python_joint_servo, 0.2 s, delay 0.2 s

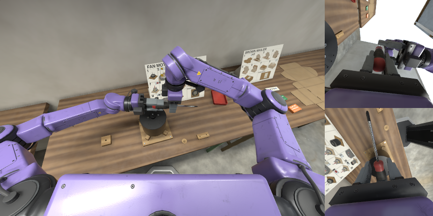R joints 79 26 114 112 31 144 117, 402 -44 302, -1 0 -100, -100 2 1, 46. L joints 64 62 97 122 158 35 -18, 403 8 300, 0 -100 -6, 1 -6 100, 29. Torso joints 837. Base. Head 0 57. Camera 120 0 719, 54 0 -84, 0 -100 0
right.servo_j([1.379, 0.462, 1.983, 1.961, 0.543, 2.516, 2.049])
right.gripper.move(0.046)
left.servo_j([1.115, 1.086, 1.690, 2.132, 2.766, 0.607, -0.310])
left.gripper.move(0.029)
torso.move(0.837)
base.move(0.000, 0.000, 0.000)
head.move(0.002, 1.001)

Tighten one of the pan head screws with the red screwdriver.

right.servo_j([1.544, 0.488, 1.982, 1.924, 0.686, 2.542, 1.975])
left.servo_j([1.126, 1.087, 1.679, 2.135, 2.763, 0.598, -0.284])
left.gripper.move(0.000)
torso.move(0.839)
head.move(0.002, 0.999)
